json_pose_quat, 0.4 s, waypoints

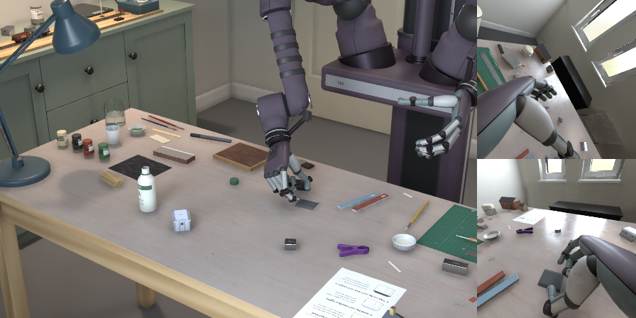R 628 14 22, -10 58 -81, 99 17 0, 28, tips 15 11 122, 15 73 122, 7 35 80, -9 32 70, -22 31 63. L 578 255 263, 67 -72 -19, -61 -68 41, 114, tips 15 24 137, 21 -109 141, 4 -109 141, -13 -110 136, -28 -111 118. Camera 2006 874 889, -72 -55 -43, -61 79 -2
{"right": {"position": [0.628, 0.014, 0.022], "rotation": [0.236, -0.613, -0.727, -0.199], "gripper": 0.028, "thumb": [0.015, 0.011, 0.122], "index": [0.015, 0.073, 0.122], "middle": [0.007, 0.035, 0.080], "ring": [-0.009, 0.032, 0.070], "little": [-0.022, 0.031, 0.063]}, "left": {"position": [0.578, 0.255, 0.263], "rotation": [0.372, 0.757, -0.153, 0.515], "gripper": 0.114, "thumb": [0.015, 0.024, 0.137], "index": [0.021, -0.109, 0.141], "middle": [0.004, -0.109, 0.141], "ring": [-0.013, -0.110, 0.136], "little": [-0.028, -0.111, 0.118]}}

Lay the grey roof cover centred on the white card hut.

{"right": {"position": [0.626, 0.024, -0.001], "little": [-0.022, 0.032, 0.062]}, "left": {"rotation": [0.372, 0.757, -0.154, 0.515]}}
